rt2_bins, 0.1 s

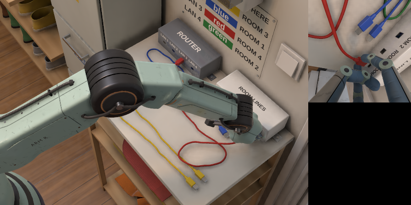R 678 -61 40, 39 15 -91, 84 35 41, 21, tips 0 28 103, 13 5 147, -13 2 147. Base. Camera 156 -559 1149, 24 53 -82, 91 -42 0

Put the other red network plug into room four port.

0 129 128 128 128 128 128 244 128 128 128 128 128 128 128 128 128 128 128 128
